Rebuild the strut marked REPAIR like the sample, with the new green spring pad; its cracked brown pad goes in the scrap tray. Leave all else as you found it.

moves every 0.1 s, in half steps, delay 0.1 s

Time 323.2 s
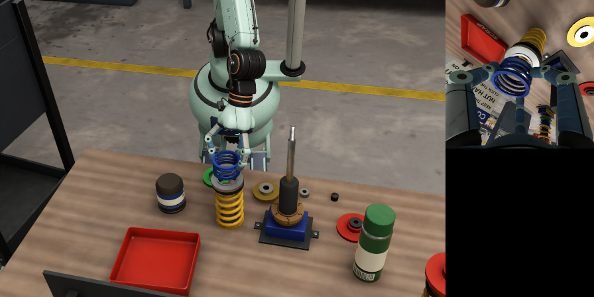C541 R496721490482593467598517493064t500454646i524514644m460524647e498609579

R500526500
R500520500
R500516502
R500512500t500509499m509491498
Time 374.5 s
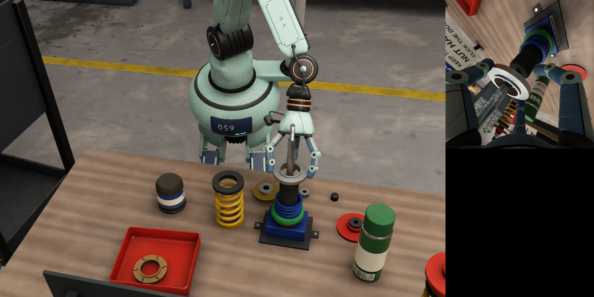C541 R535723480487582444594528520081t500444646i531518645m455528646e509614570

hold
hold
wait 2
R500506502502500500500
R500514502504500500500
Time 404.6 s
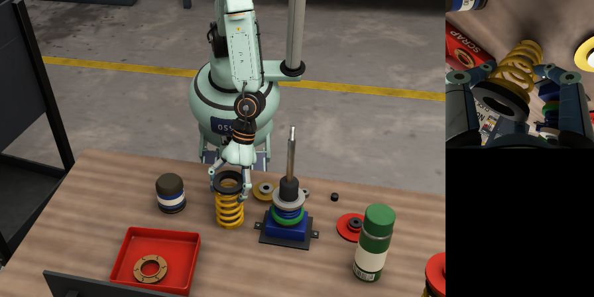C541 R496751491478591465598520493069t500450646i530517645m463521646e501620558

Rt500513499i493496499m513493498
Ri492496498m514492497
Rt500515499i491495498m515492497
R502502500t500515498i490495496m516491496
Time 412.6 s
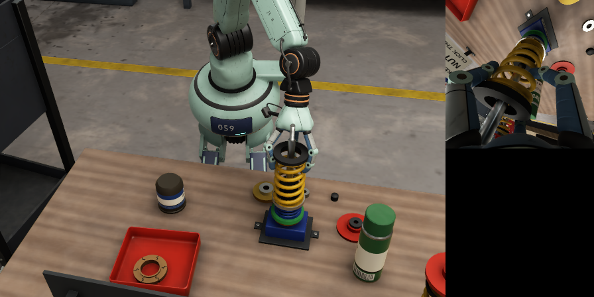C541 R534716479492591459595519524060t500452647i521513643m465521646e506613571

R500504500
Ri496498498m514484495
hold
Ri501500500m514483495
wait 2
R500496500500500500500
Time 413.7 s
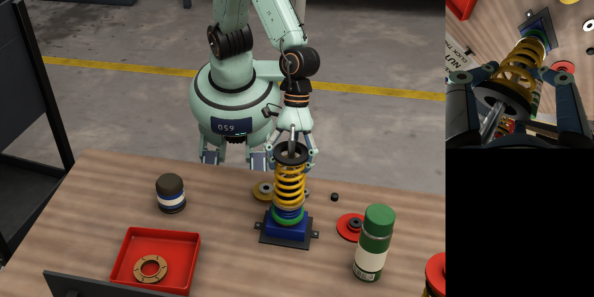C541 R534716479492591459595519524059t500453647i521512643m465522646e506613571

hold
hold
hold
R500500498t500510498m511489497
R500504498t500503500m503496500
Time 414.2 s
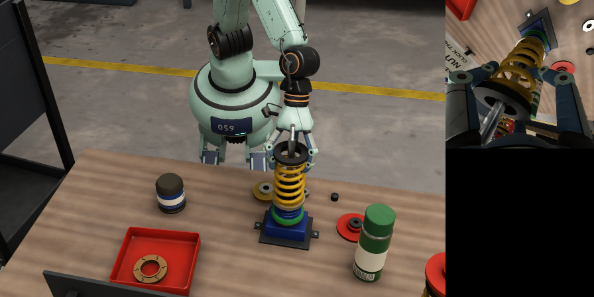C541 R534716479492591459595519524059t500452647i521512643m465522646e506613571

R500504500502500500500t500499500i501501500m499501500
R500504502t500497500i503502500m497501500
Rt500495500i507504501m495503500
Rt500482500i527515503m483509500
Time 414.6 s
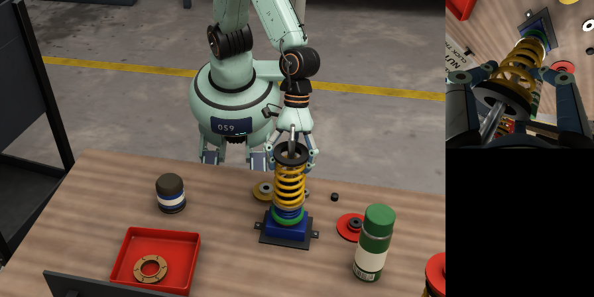C541 R534716479492591460595519524064t500450647i522513643m463523646e506614570

Rt500482499i536520502m478511499
Rt500491500i541523501m486507500
Rt500501500i542524499m495502500
Rt500504500i544525496m501499500
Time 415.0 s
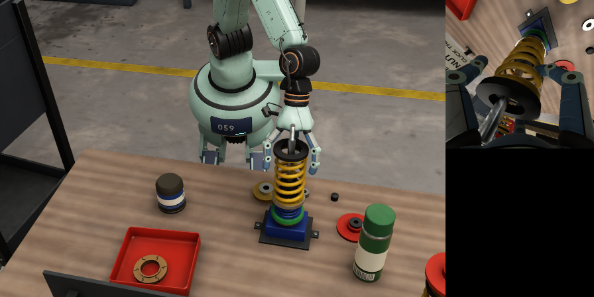C541 R534715478493591460595519524097t500434647i533520644m444532646e506613571

Ri546526493
Ri501501499
Ri485491504
Ri481489506
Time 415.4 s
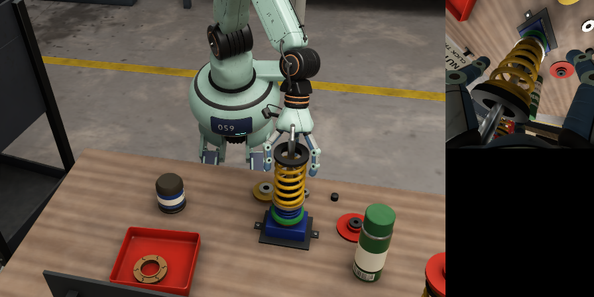C541 R534717479492591460595519524125t500437647i574543641m445531646e506614570

hold
hold
hold
hold
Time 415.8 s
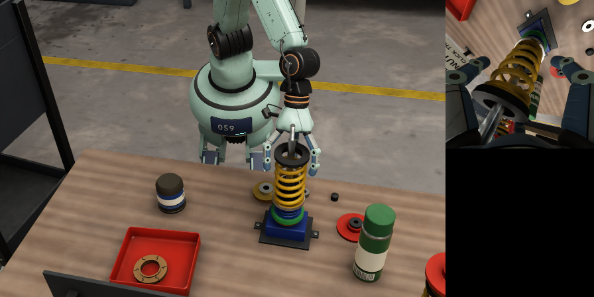C541 R534716479492591460595519524111t500437646i556532647m446531646e506614570

Ri499499500
hold
hold
hold
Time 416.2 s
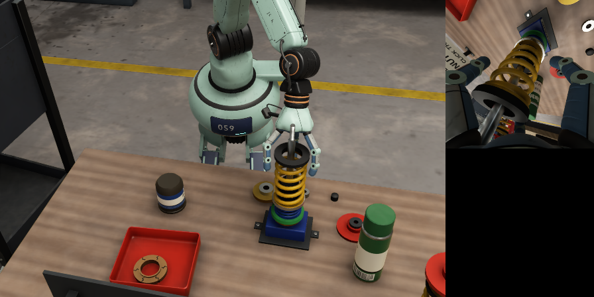C541 R534716479492591460595519524110t500437646i555532647m446531646e506614570

hold
hold
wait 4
R500498500500506500500t500497500i503502500m497502500
R502494500500510500500
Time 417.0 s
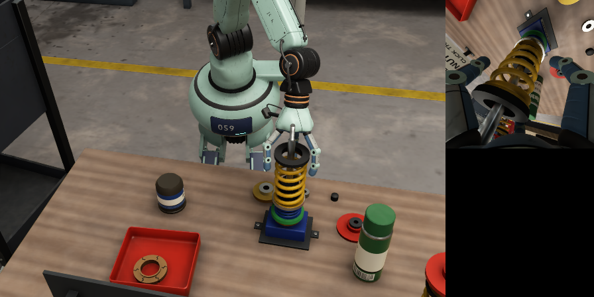C541 R534716479492591460595519524110t500437646i555531647m446531646e506614570

R504490498500514502500t500497500
R504490498500518502500
R504488498500520502500
R504488498500520500500
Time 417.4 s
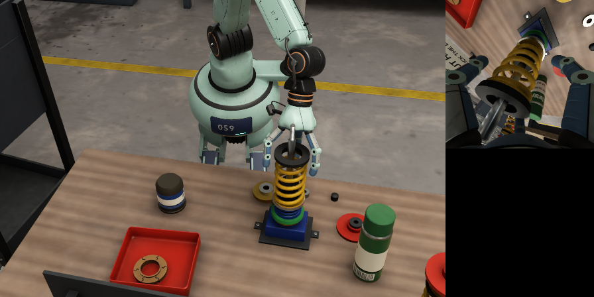C541 R535714478486591461597520512116t500434647i557533647m443533647e508614569

R506488498500520500500
R504488500502520502500
R504488498500520502500
R504490498500518500500
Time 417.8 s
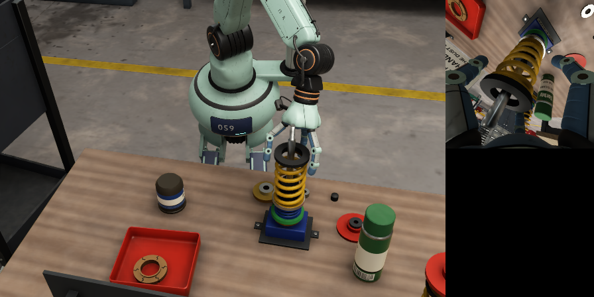C541 R536712478481591464598520499116t500434647i557533647m443533647e509615568

R504490498500518500500
R504490498500518500500
R504490500500516500500
R502490500500516500500
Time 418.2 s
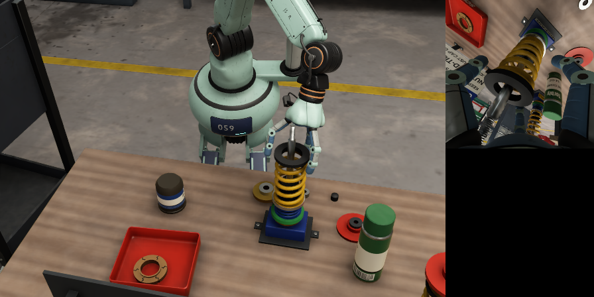C541 R536709478476591468597520484116t500434647i557533647m443533647e511616566

R502492498500518500500
R504492498500516502500
R502492500500512502500
R500494502500510500500
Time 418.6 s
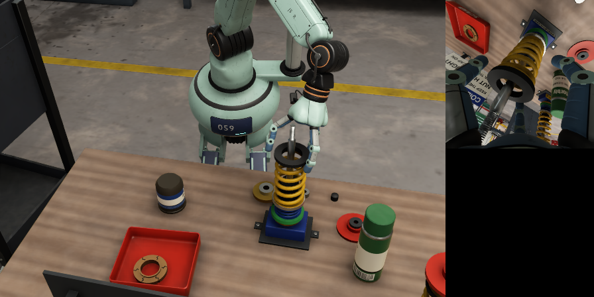C541 R537708478472591471594520473116t500434647i557533647m443533647e513617565

R498498504
R498500506
R497500508
R496500506
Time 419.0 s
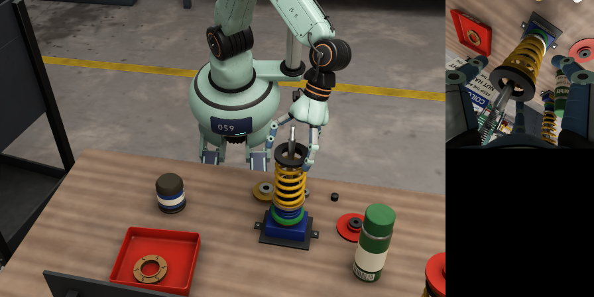C541 R536707479470591472593520469116t500434647i557533647m443533647e513617566

R498500504
hold
hold
hold
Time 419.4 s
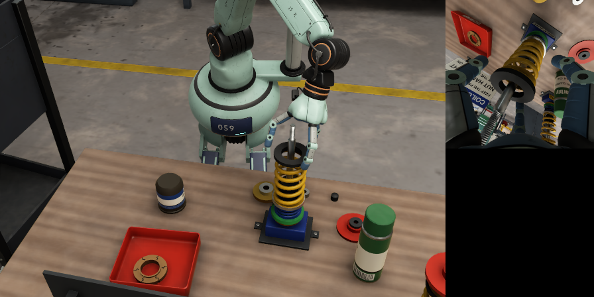C541 R536707480470591472593520469116t500434647i557533647m443533647e512617566

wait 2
R500496500
R500490496
R502482494
R502472496
R502466502
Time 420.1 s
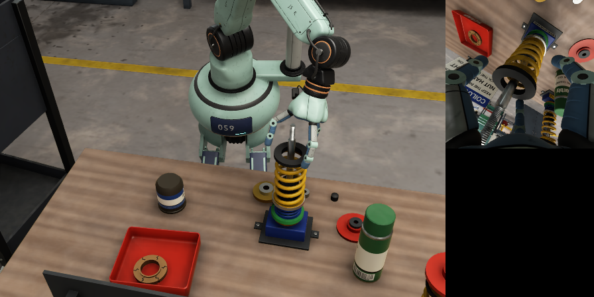C541 R536705479471591472593520469116t500434647i557533647m443533647e512617566

R507468508
R513476515
R528488532502498498500
R539500549504498498500t500507500i495497500m505497500
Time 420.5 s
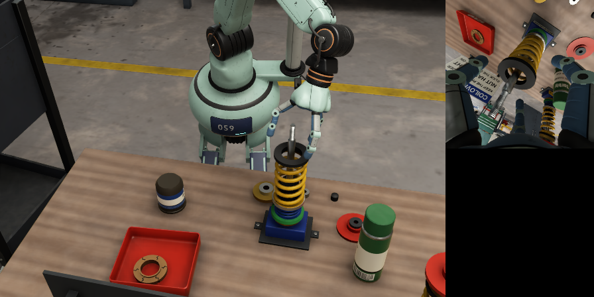C541 R539698482471591472593520469116t500434647i557533647m443533647e512615570

R542524563506498496500i491495500m509495500
R539548572509496491500m505497500
R525566571511494489500t500501500i496498500m505497500
R508578564513492489500i498499500
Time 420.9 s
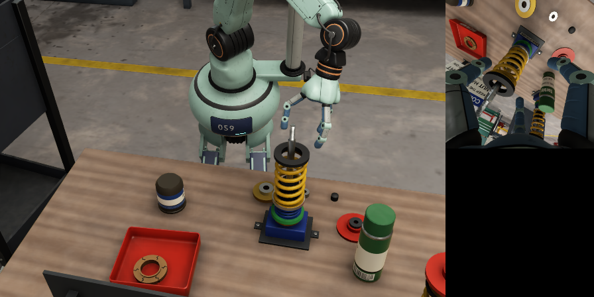C541 R547705496476594476595517473101t500441646i550529647m449529646e511613574

R489584553517492487500t500501500
R473586542517492485500t500503500
R458588533517492485500t500501500i498499500m502499500
R452586525515492485500t500506500i492495500m509495500
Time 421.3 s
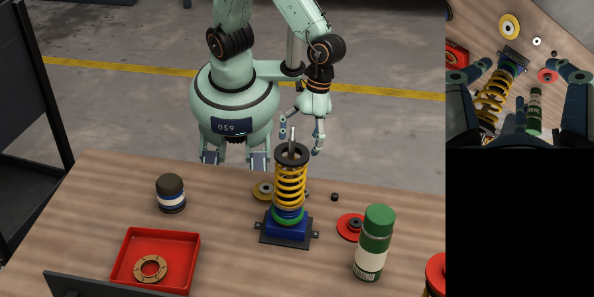C541 R545722506485598484597512479098t500441647i549528647m451528646e510613573

R445586518515494487500t500502500i497498500m504498500
R439584510513494489500i501501500m498501500
R438580504511494489500
R438578502509494491500
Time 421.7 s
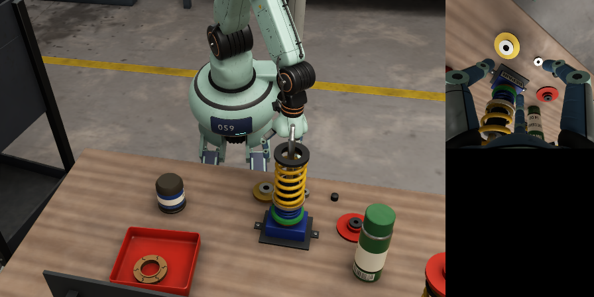C541 R532743511496600496599503486091t500444647i546527647m454526647e507617564

R450574499506496496500
R462566499
R480550499500500500500
R494534500500500500500
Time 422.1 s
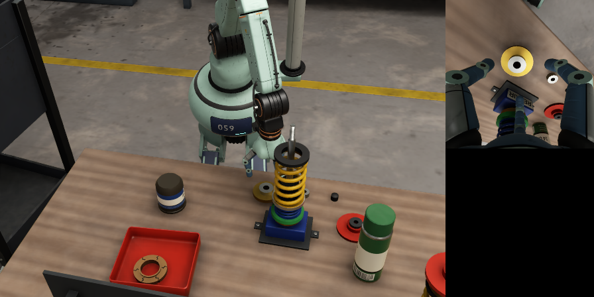C541 R522759511500600500599500489095t500444647i547528647m452528646e507623554

R500516500
hold
R500500500
hold
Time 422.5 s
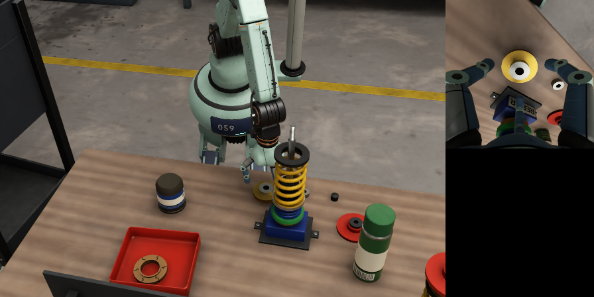C541 R522762511500600500599500489095t500444647i547528647m452528646e507625553

hold
R500510498
R498524498
R498534498
R500538498t500505500i497498500m504498500
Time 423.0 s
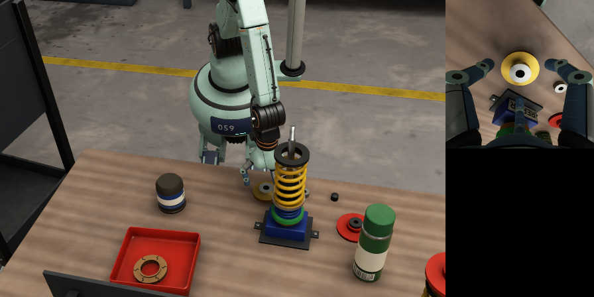C541 R521767510500600500599500489095t500444647i547528647m452528646e508627549

R500534500i494496500m506496500
R500526500i497498500m503498500
R500514500t500506500i492495500m508495500
Rt500501500i501500500m499500500
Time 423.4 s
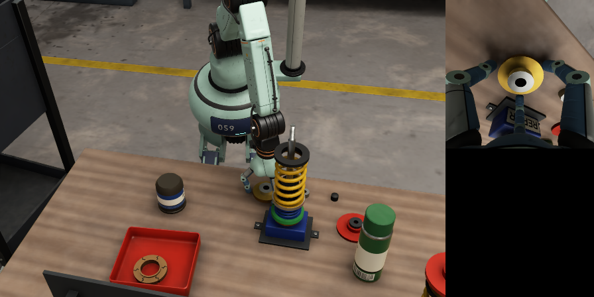C541 R521772510500600500599500489084t500450647i543525647m457525647e509631545

Rt500499500m499501500
Rt500505500i501500500m504498500
Rt500505500m504498500
Rt500505500i499500500
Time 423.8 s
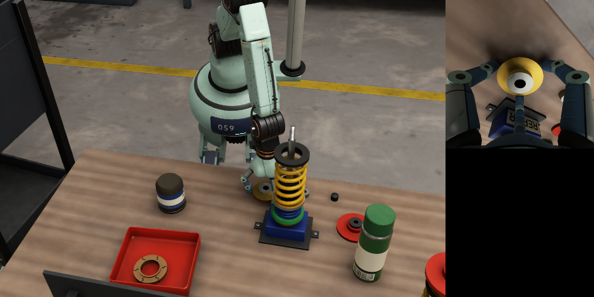C541 R521772510500600500599500489080t500453647i543525647m459524647e509631545

Rt500499500m501500500
Rt500506499i492496499m508495499
Rt500513498i483490497m516490497
Rt500519496i478487495m522487494
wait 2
R500486500
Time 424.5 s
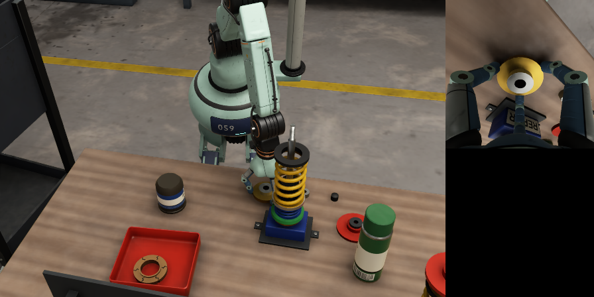C541 R521772510500600500599500489074t500456646i540523647m462522646e509631545

R500468500
R500450500
R502434500
R504424500
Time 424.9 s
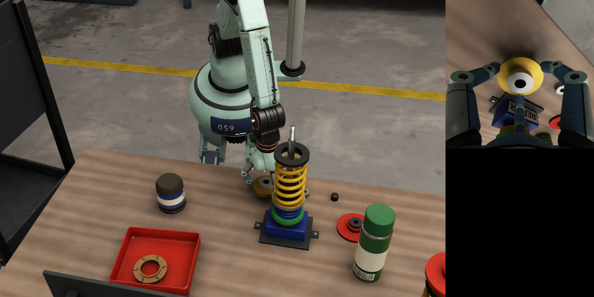C541 R521764510500600500599500489074t500456646i540523647m462522646e508627550

R504420498500502500500
R506420498
R510420499502502500500
R512420499
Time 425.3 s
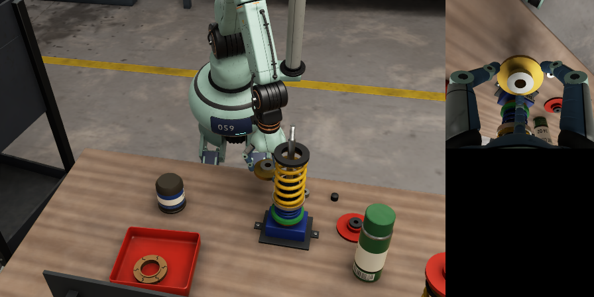C541 R523745510500600500599500487074t500456646i540523647m462522646e504616564

R514420497500504500500
R516420497
R518422495500504500500
R520422495
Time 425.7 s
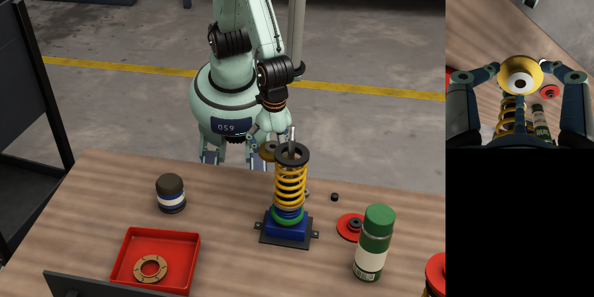C541 R526729510500600500599500485074t500456646i540523647m462522646e503612572

R522422495500504500500
R524424492500504500500
R523424490502504500500
R525424490502504500500
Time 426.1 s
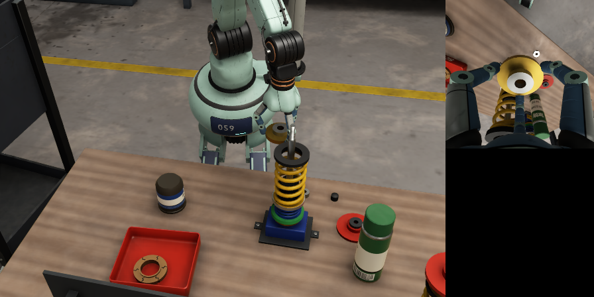C541 R531712508500600500598500482074t500456646i540523647m462522646e501610579

R527426488500504500500
R531426486500504498500
R531428482500504498500
R531428478500504500500
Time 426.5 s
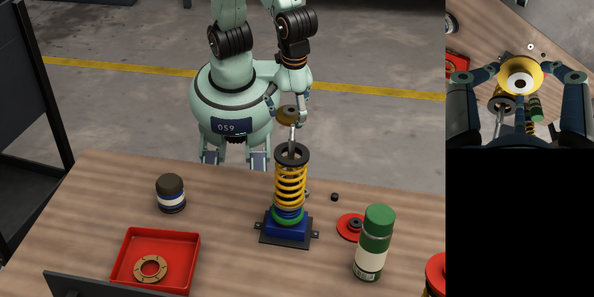C541 R537695506500600500598500479074t500456646i540523647m462522646e501609581

R530432472500504500500
R526436464500504500500
R521438454500504500500
R510448445
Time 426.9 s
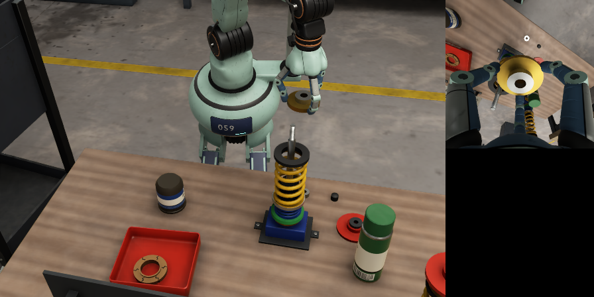C541 R543680499500600500597500476074t500456646i540523647m462522646e504610577

R498460438500502500500
R482476433
R469490432500502500500m520487494
R462502440
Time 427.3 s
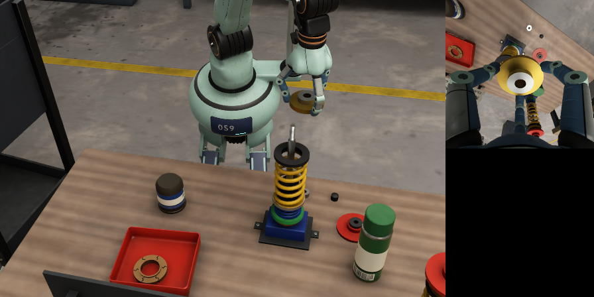C541 R540673483500600501597500474074t500456646i540523647m462522646e509618563

R461510451498502500500
R468512466
R479512481
R491506493
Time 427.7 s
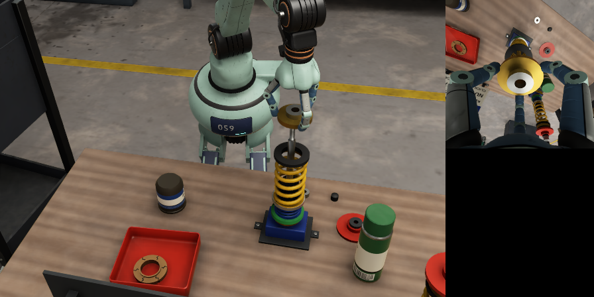C541 R533676475500600500596500473074t500456646i540523647m462522646e508621558

R498502498
hold
hold
hold
R500510502
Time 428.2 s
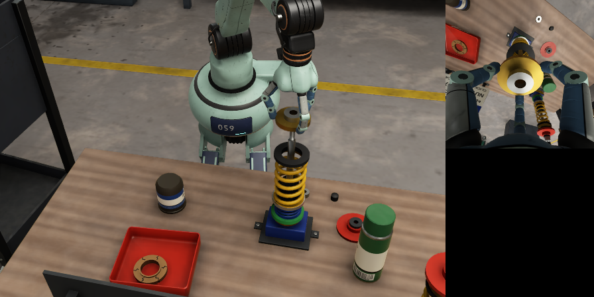C541 R533676475500600500596500473074t500456646i540523647m462522646e508621558

R502522502
R502530500
R500536500
R498540502
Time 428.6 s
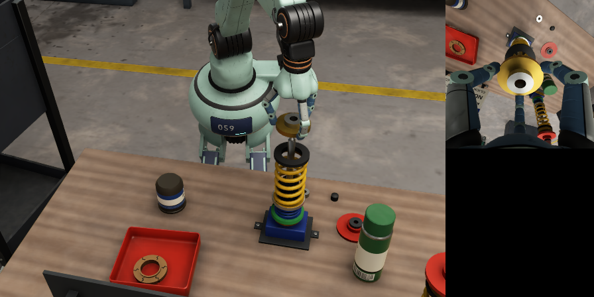C541 R533682475500600500596500473074t500456646i540523647m462522646e508621558

R500538502
R500532500
R500528500
R500528500
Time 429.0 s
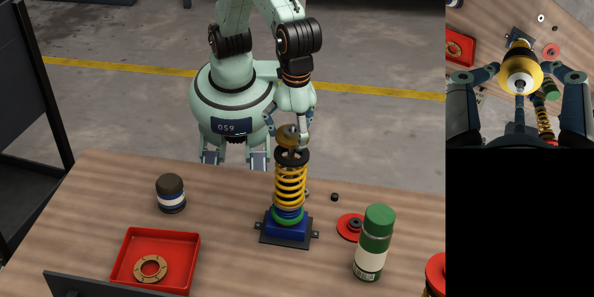C541 R533691475500600500596500473074t500456646i540523647m462522646e508621558

R500528500i480487495
R500528500
R498528500
R498524500
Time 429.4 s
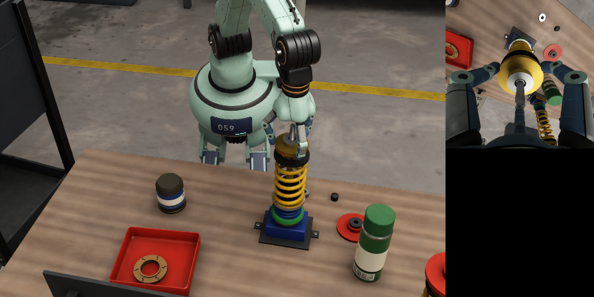C541 R533696475500600500596500473074t500456646i540523647m462522646e508621557

R500518502
R500514500
R500510500
R500510500
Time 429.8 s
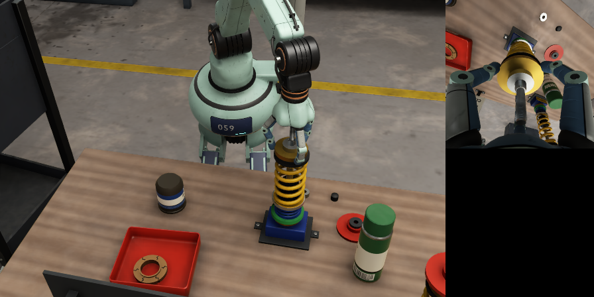C541 R533700475500600500596500473073t500456646i540523646m462522646e508622557

R500510500
hold
hold
hold
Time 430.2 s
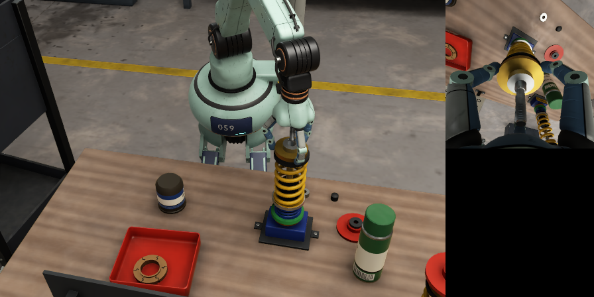C541 R533700475500600500596500473073t500456646i540523646m462522646e508622557

R500500498
hold
hold
R500500500
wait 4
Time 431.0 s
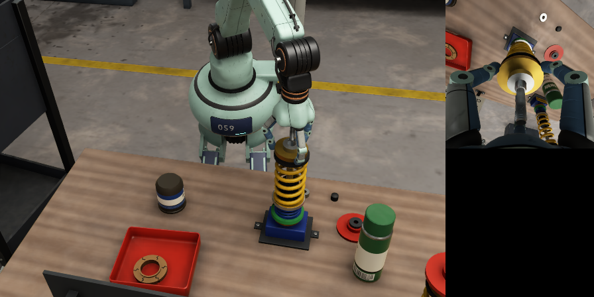C541 R533700475500600500596500473073t500456646i540523646m462522646e508622557

hold
R500504500t500508499i490493499m510493498
R500508500t500501500i500500501m500500501
R500510500t500498500i502501500m498501500
Rt500496500i503502500m497502500
Rt500492500i506504500m493504500
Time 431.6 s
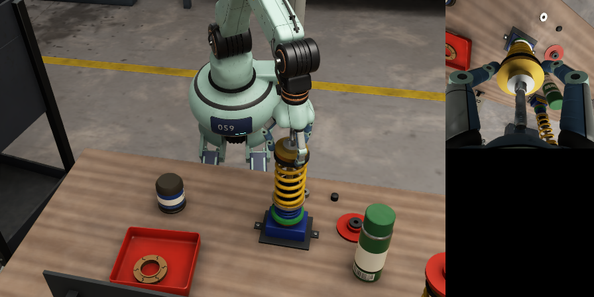C541 R533701475500600500596500473079t500453646i543525647m460523647e508622556

Rt500492500i506503500m492505500
Rt500495500i502501500m493504500
Rt500499500m498501499
Rm501500500
